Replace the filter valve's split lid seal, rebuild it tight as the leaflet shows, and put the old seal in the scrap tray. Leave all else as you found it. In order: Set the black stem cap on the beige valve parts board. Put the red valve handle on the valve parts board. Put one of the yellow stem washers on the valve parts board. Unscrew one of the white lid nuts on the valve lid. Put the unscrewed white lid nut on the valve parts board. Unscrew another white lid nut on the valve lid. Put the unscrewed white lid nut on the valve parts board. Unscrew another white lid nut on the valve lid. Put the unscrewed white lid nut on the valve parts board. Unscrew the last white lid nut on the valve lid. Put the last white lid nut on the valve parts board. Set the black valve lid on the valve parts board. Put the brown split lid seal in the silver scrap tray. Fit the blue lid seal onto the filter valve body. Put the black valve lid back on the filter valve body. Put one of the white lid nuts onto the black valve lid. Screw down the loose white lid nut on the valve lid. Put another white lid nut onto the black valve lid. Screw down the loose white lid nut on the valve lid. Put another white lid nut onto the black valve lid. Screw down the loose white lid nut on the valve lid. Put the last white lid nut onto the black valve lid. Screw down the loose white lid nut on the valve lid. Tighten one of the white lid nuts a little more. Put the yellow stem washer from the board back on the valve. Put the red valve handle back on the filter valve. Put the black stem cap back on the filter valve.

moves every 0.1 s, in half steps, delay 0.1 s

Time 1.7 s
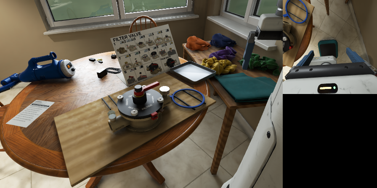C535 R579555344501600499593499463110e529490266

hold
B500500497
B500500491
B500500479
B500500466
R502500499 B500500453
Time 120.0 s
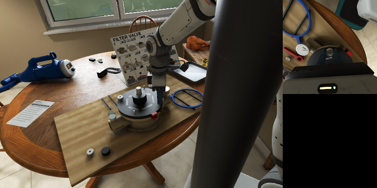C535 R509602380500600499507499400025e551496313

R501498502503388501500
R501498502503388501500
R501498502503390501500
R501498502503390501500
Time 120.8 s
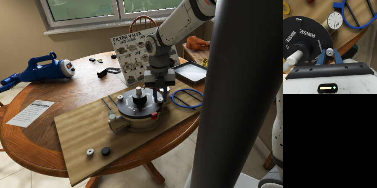C535 R509602380501600499596499527025e551496313

R501498502501388502500
R501498502501388502500
R501498502501390502500
R501498502501390502500
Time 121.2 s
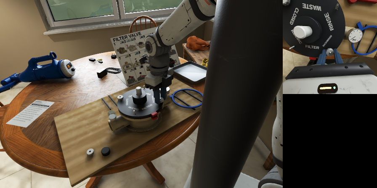C535 R509602380501600500545500590025e551496313

R501498502501388502500
R501498502501388502500
R501498502501390502500
R501498502501390502500
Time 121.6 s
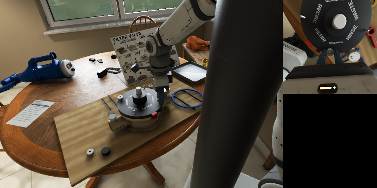C535 R509602380500600500473500596025e552496313

R500498500501388502500
R500498500503388501500
R500498500503390501500
R500498500501390502500
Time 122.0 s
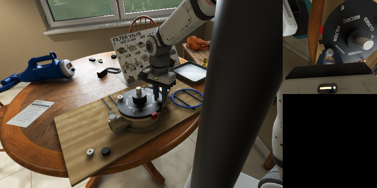C535 R509602380500600500410500544025e551496313

R500498500501390502500
R500498500501398502515
R500500500501436502508
R500500500501476502500
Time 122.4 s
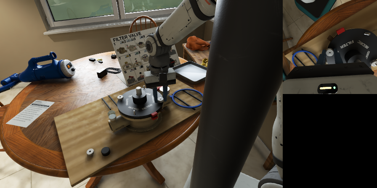C535 R509602380501600500405501470026e551496313

hold
hold
hold
R500498500500548500500
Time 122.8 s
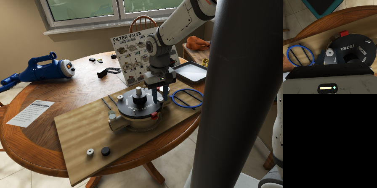C535 R509602380500600500406500466033e552496313

R500498500500594500500
R500500500500608500500
R500500500498610501500
R500500500498610501500
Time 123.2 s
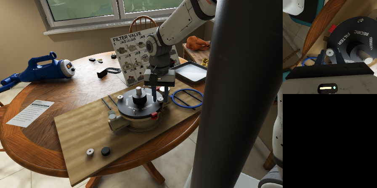C535 R509602380500600500408500540033e552496313

R501500502500610500500
R500500500499610498500
R500500500499610498500
R500500500500610500500
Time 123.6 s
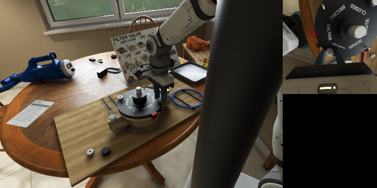C535 R509602380500600500468500595033e551496313

R500500500500610500500
R500498500498612501500
R500500500498612501500
R500500500500610500500
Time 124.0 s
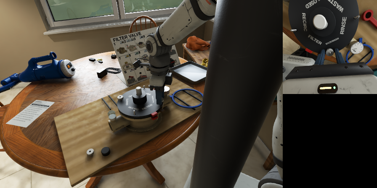C535 R509602380500600500549500587033e552496313

R500500500500610500500
R500500500498610501500
R502500499498610501500
R500498500499610498500
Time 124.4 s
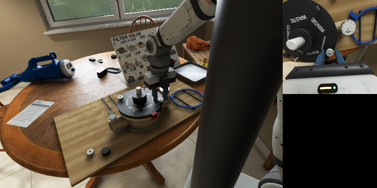C535 R509602380500600500599500512033e552496313

R500498500499610498500
R500500500500610500500
R500500500500610500500
R500500500498610501500
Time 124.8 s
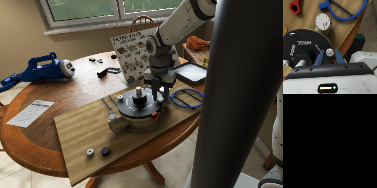C535 R509602380501600500582499443033e551496313

R500500500498610501500
R500500500500610500500
R499500498500610500500
R500500500500610500500
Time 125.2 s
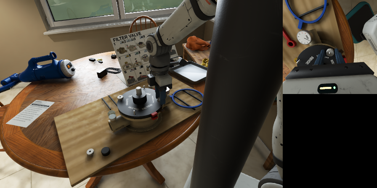C535 R509602380500600500502500400033e552496313

R500498500500610500500
R500498500500610500500
R500500500500604500500
R500500500500564500500
